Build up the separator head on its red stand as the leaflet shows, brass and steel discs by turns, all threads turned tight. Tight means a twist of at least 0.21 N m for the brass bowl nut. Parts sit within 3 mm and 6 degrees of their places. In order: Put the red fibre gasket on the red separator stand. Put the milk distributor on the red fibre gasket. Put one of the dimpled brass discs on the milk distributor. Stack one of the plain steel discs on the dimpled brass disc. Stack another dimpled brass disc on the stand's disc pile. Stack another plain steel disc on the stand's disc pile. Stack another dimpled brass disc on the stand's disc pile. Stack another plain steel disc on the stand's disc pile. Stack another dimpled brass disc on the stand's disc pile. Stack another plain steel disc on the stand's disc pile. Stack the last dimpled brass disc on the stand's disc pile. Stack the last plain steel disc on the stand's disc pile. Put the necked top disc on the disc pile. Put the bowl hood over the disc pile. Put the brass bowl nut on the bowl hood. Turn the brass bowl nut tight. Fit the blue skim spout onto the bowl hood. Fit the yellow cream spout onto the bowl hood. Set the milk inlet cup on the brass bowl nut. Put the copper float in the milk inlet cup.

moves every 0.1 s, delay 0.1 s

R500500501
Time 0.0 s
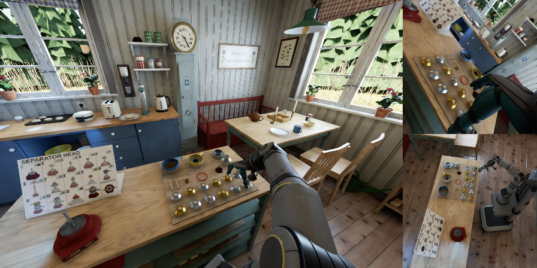C527 R536610362500600500441500581081t513490603i518589604m503590605e528556270 E464527

R500497501
R500490501e500491500
R499481501e500482500
R499472501e500474500
R499468501e500472500
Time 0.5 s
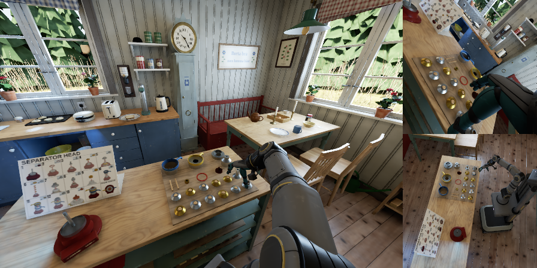C527 R538609358500600500441500581081t513490603i518589604m503590605e530555265 E464527

R500468501e500472500
R500470500e500472500
R500476500e500472500
R499485500e500477500
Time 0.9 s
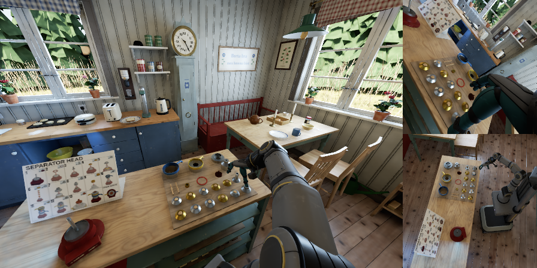C527 R538609358500600500441500581081t513490603i518589604m503590605e530557265 E464527

R499493501e500487501
hold
hold
hold
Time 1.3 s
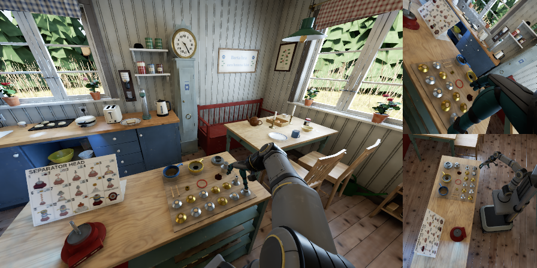C527 R540614358500600500441500580081t513490603i518589604m503590605e533559266 E464527

hold
E506505
E527524
E558552
E587578
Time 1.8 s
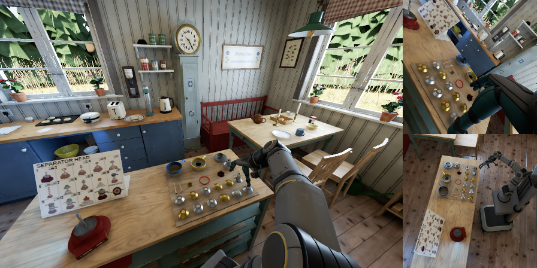C528 R543613358500600500442500582081t513490603i518589604m503590605e534559265 E466530

E600588
E589578
E559552
hold
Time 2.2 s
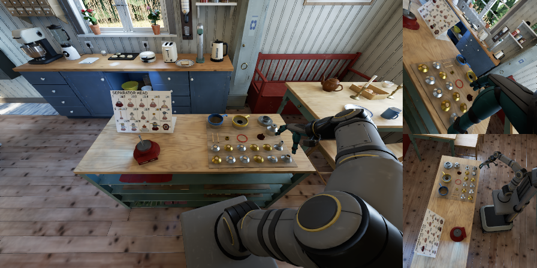C546 R585602337500600500477500597081t513490603i518589604m503590605e542548255 E488549

hold
hold
hold
hold
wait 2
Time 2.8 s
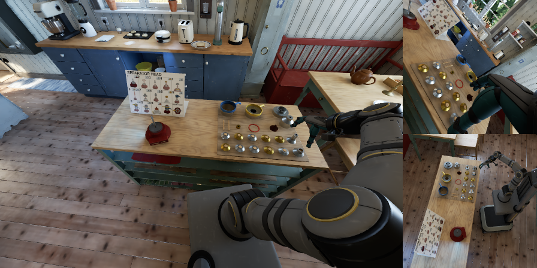C552 R597605332500600500485500599081t513490603i518589604m503590605e547551254 E492552

Ri499500500m500493500
Ri497500500m500474495
Ri496500500m501456478
Ri496500500m502458461
Rm501476465
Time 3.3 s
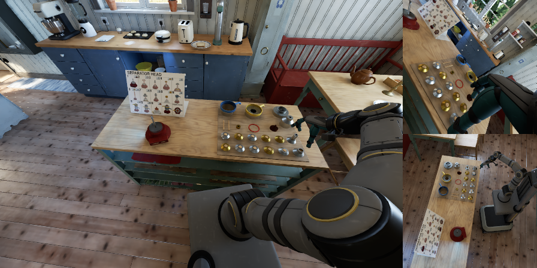C552 R597605332500600500485500599068t513490603i515589604m504552592e547551254 E492552

Rm500492483
Rm500498494
Rm500499497
R500499501t500503501i500493501
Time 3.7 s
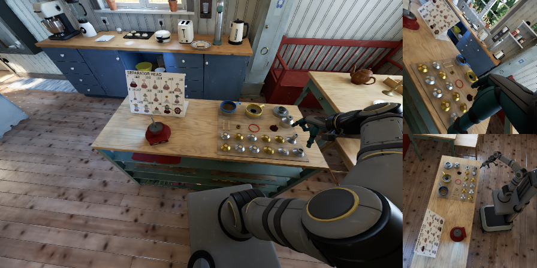C552 R597605332500600500485500599061t513489603i513589604m505537565e547551254 E492552

R500496501t500508501i500487495
R500493501t500510497i500485489
R500493501t500512492i500488487
Rt500511487i501490492
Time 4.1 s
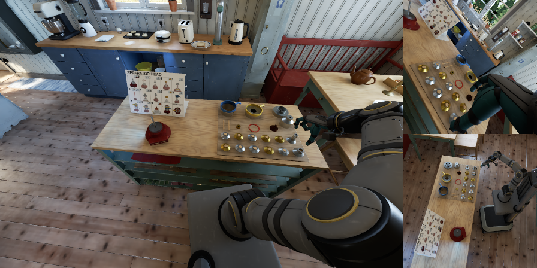C552 R597604332500600500485500599042t513499603i513572597m505536563e547551254 E492552

Rt500511489i501490497
Rt500511493i501490499
Rt501510497i501495500
Rt501511499i500495500
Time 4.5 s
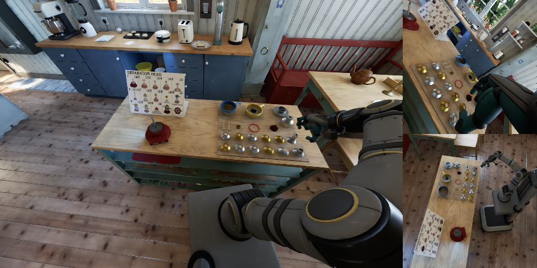C552 R597603332500600500485500599022t513513591i514560591m505536563e547551254 E492552

Rt501505500i500499500
Rt500501499i501495498m500500498
Rt500496500i501497500m500500499
R500500502t500502500
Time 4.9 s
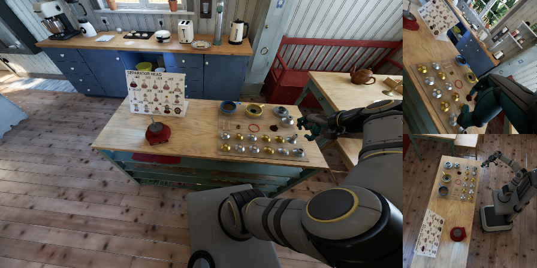C552 R597603332500600500485500599014t514520590i515556591m505536562e547551254 E492552

Rm500500501
Rt500504500
Rt500502499i500497499
Rt501508497i501491496m500500498
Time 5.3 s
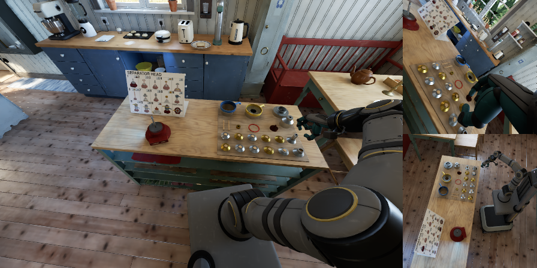C552 R597603332500600500485500599011t514522590i515555592m505536562e547551254 E492552

Rt500501500i499499500m500501500
R500499502t500500501i499503501
R501498505500501499500i499505502m500500501
R501495511499502497500e495496511
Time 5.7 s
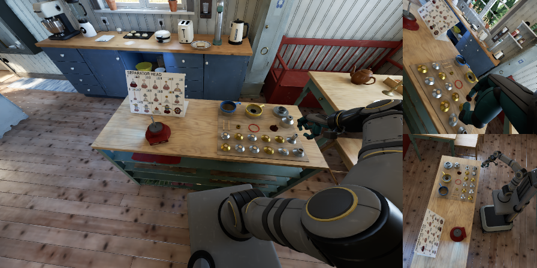C552 R597603332500600500485500599008t514525590i515553591m505537562e547551254 E492552

R501493520499503495500e491494521
R501493530498504494500e488492533
R501497542497504494500e488493543
R500505552497504495500e491496552
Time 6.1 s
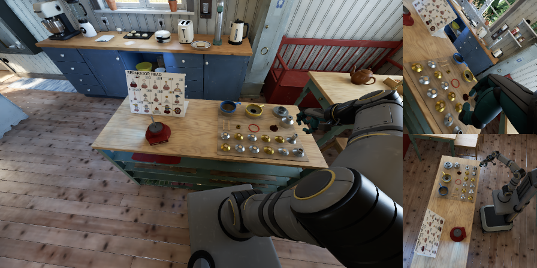C552 R598601337504600499488501599008t514524590i515555592m505536562e545550259 E492552

R499517561496504497500e496500560
R498532567497504500500e503506565
R498549570497505505500e513513568
R497565570498506511500e523521567
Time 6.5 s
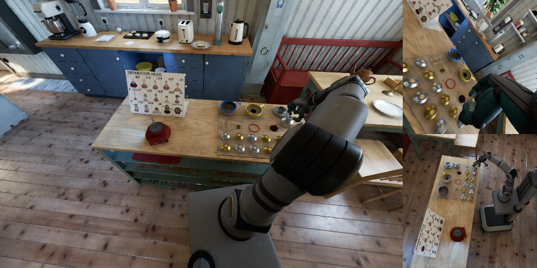C551 R597602353508600494494507600009t514524590i515555592m505536562e542544274 E492552

R496577566499507516500e534529563
R495585560501509521500e542536555
R495586552504511525500e548541545
R495580545506514528500e551544534
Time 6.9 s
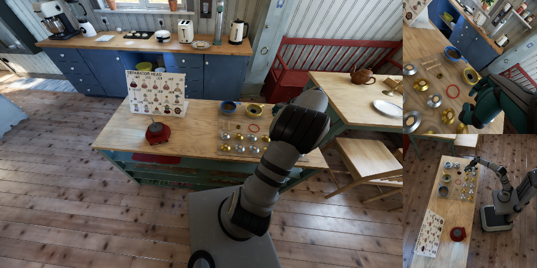C552 R599624374490599492500509600009t514524590i515555592m505536562e555551295 E492552

R495571537508516529500e550545524
R497558531509516528500e547543514
R499546525509516526500e541540507
R502533520509515522500e535534501
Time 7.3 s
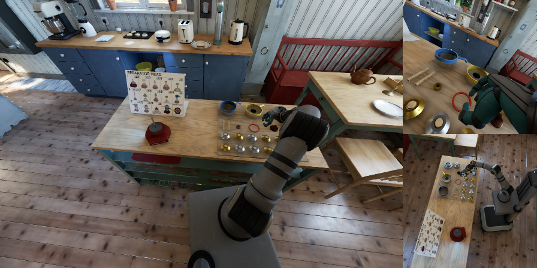C552 R593653387459591503514504599009t514524590i515555592m505536562e568571305 E492552

R503523515507513518500e526526499
R503514509505509512500e518518498
R501507505
hold
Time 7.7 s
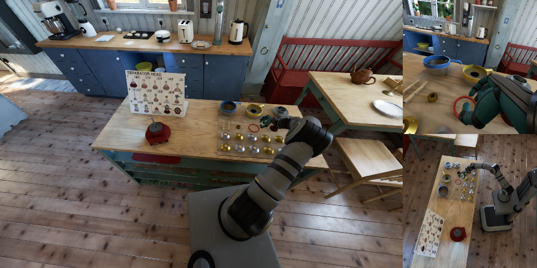C552 R597654392443581515527501596009t514524590i515555592m505536562e580575306 E492552

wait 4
R500499500
hold
hold
hold
B502500497
B508500485
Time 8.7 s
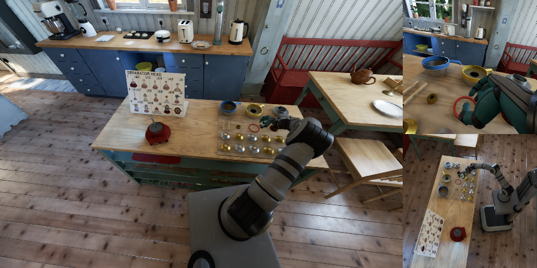C552 R594661393442580516527500596009t514524590i515555592m505536562e578582306 E492552

B518501467
B528501449
B534501439
B534500438
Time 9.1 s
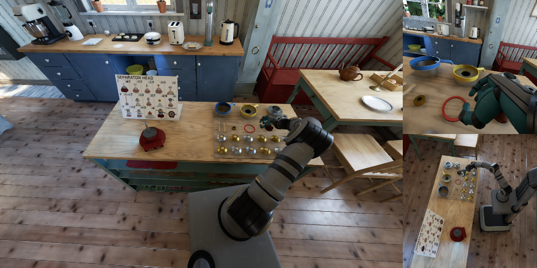C551 R598656397443580519532500595009t514524590i515555592m505536562e578577311 E492552

B530500445
R500499499 B521501460
B511501479
hold
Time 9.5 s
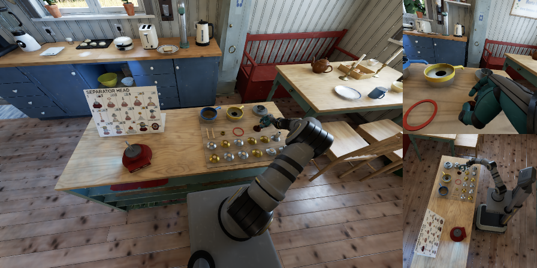C552 R594656393442580516528500596009t514524590i515555592m505536562e578576306 E492552

hold
hold
hold
R490505499500493500500
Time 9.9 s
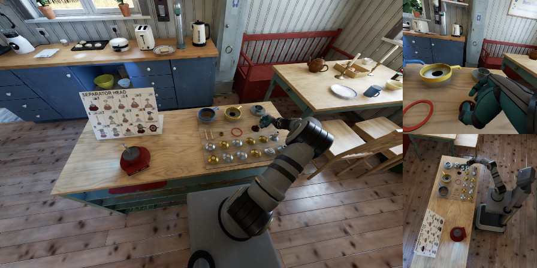C552 R592655393442580516527500596009t514524590i515555592m505536562e577576306 E492552

R480510497500486500500
R471515495500480500500
R469517495500478500500
R468518494500477500500
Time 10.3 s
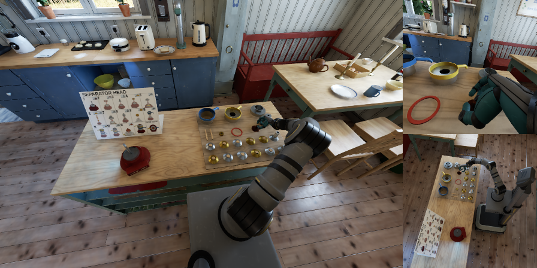C552 R588658392441580509516500599009t514524590i515555592m505536562e577578307 E492552

R468517494500477500500
R467517494500477500500
R467517494500477500500
R467517494499477500500
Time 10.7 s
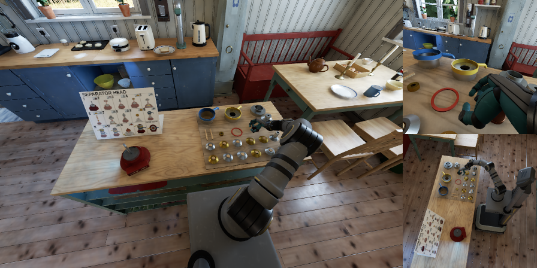C552 R577663389441580494490500600009t514524590i515555592m505536562e577583310 E492552

R470516495500479500500
R478511497500485501500
R488506498500492501500
hold
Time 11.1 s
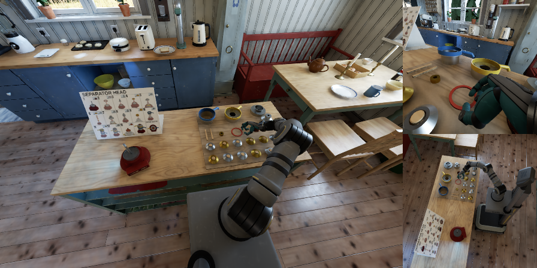C552 R568668387443580481469500595009t514524590i515555592m505536562e575589314 E492552

hold
hold
R497507499
R494515498
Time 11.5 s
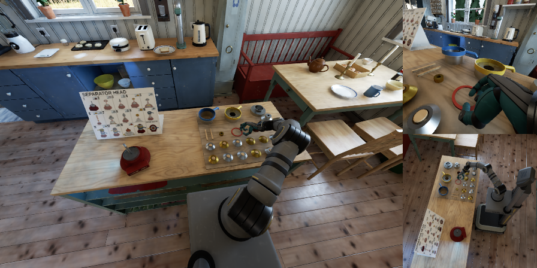C552 R567669386443580479465500594009t514524590i515555592m505536562e575590315 E492552

R493521497
R494521498500500499500
R496515499
hold
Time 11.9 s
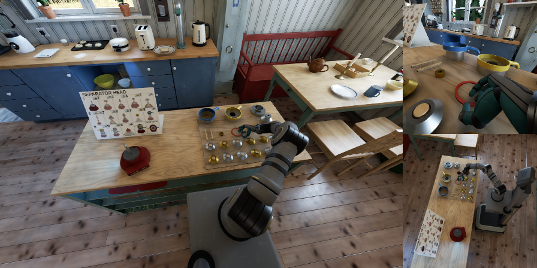C552 R565675386444580479465500594009t514524590i515555592m505536562e576592316 E492552

hold
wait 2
Rt501505500i501495500
hold
Rt500504500i500495500
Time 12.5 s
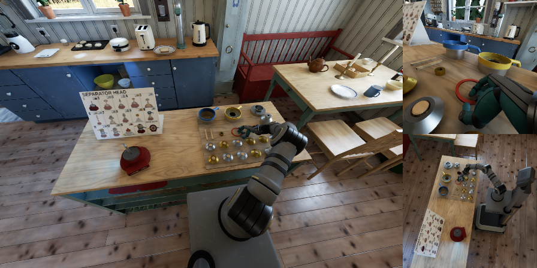C552 R564677386444580479465500594007t514525590i515554592m505536562e576593316 E492552

Ri500495500
R500500500i501495500
Rt500502500i501495500
Rt500503500i501495499
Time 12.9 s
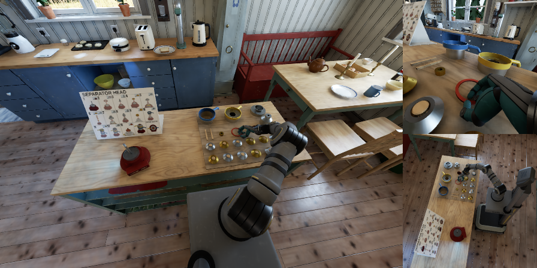C552 R564677386444580479465500594000t515529590i515548592m505536562e576593316 E492552

Rt500504500
Rt500500499i500499499
Rt500502498i500496498m500500499
Rt500503497i500496497m500500497
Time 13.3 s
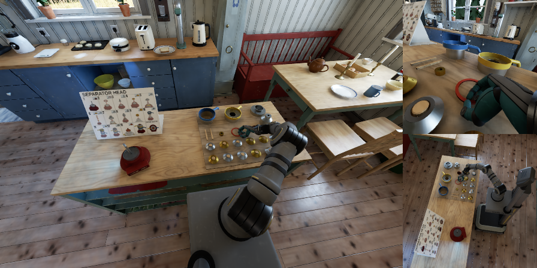C552 R564677386444580479465500594000t514530591i516545592m505536562e576593316 E492552

Rt501504498i501496498
Rm500500497
Rm500500497
R500499500
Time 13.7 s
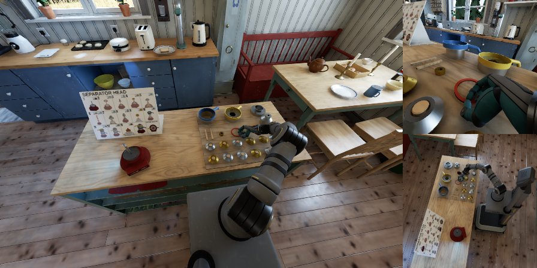C552 R564677386444580479465500594000t515530590i516544592m505536558e576593316 E492552

R500494500m500500497
R500487500
R500480500
R500477500m500501499
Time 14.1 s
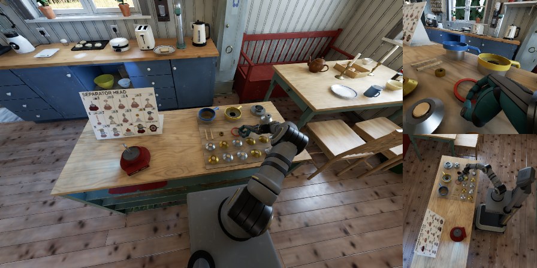C552 R564675386444580479465500594000t515530590i517544592m505536555e575592316 E492552

R500482500
hold
hold
hold
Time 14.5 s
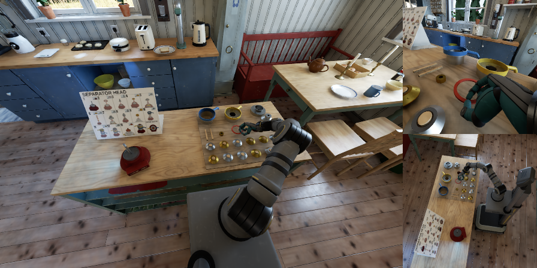C552 R564669386444580479465500594000t515530590i517544592m505537554e575588315 E492552

hold
R492495498500499500500
R481491495500497500500
R465486490500495500500
R451483486500493500500
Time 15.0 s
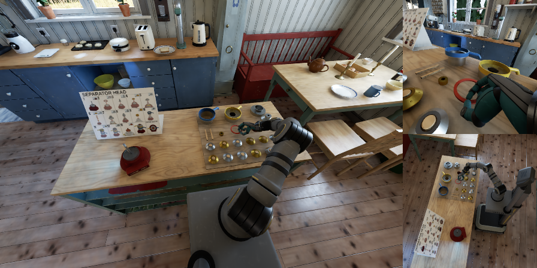C552 R561668385445580478464500593000t515530590i517544592m505537554e574586314 E492552

R440481483500491501500
R434480481500490501500
R432481480500490501500
R432481480499490500500
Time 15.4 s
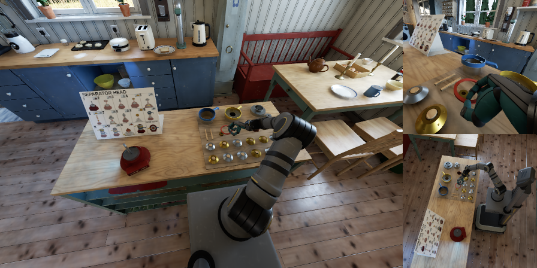C552 R543662379446580473455500589000t515530590i517544592m505537554e569576312 E492552

R431482480499490500500
R431482480499490500500
R431482480500490500500
R431482480500490500500
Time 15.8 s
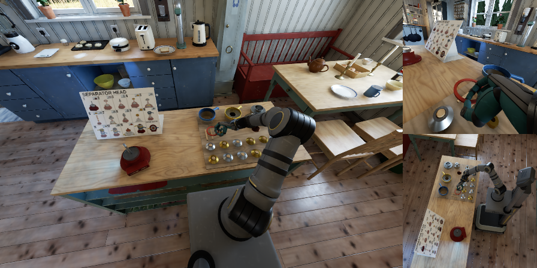C552 R521656372450580467446501584000t515530590i517544592m505537554e562568310 E492552

R432482480500491500500
R431483480500491501500
R431483480500491501500
R431484480500490501500
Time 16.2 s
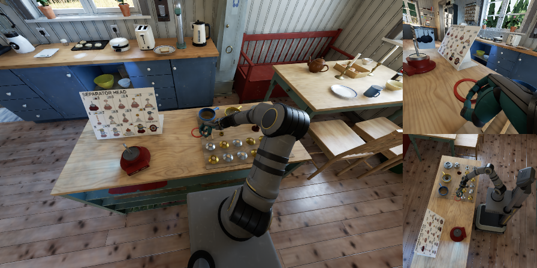C552 R498650366453580462437500578000t515530590i517544592m505537554e554562309 E492552

R432484480500490500500
R431484480500490500500
R431484480500490500500
R431484480500491500500
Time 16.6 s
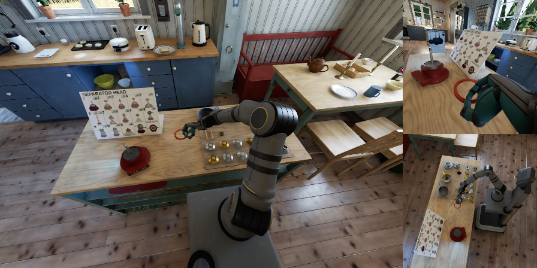C552 R476645359458580457429500570000t515530590i517544592m505537554e546560309 E492552

R431484480500491501500
R431485480500491501500
R431485480500490501500
R431486480500490500500
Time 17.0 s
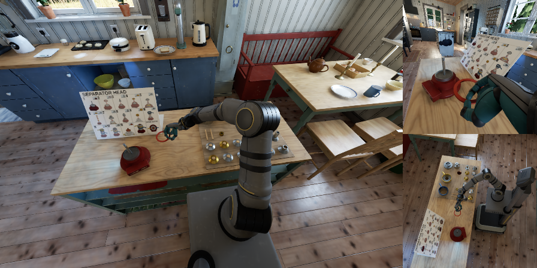C552 R454641352463580453422500562000t515530590i517544592m505537554e537560310 E492552

R431487480500491500500
R431488480500491500500
R432489480500491501500
R436491481500492501500
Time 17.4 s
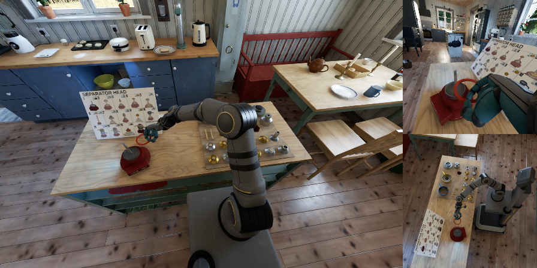C552 R432637345468580449415501553000t515530590i517544592m505537554e524563312 E492552

R448496484500493501500
R463501489
R479502494501497501500
hold
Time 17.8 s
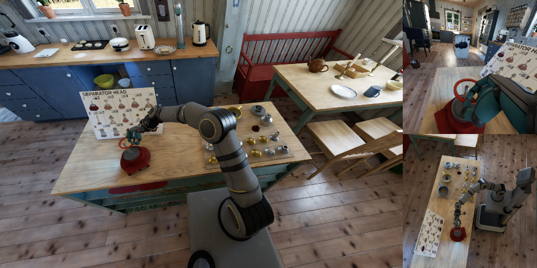C552 R416635340472580446412501547000t515530590i517544592m505537554e512569313 E492552

R498500499
hold
hold
hold
hold
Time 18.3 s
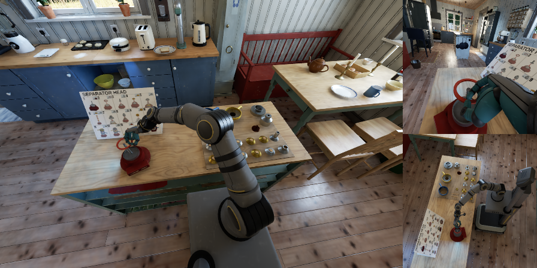C552 R414636340472580447411500546000t515530590i517544592m505537554e511570313 E492552

hold
R502499501
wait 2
R502502503
R502507505
R501515505
